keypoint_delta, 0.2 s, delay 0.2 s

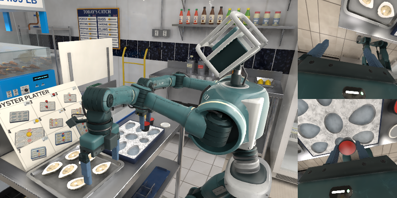R -9 480 936, 2 100 0, 48 -1 88, 51. L -126 393 496, 0 100 0, 47 0 88, 110. Base. Camera 576, 1 34 94, 100 -2 0

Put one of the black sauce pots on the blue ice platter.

R493512467502500503497501494 L500500500 B500500500
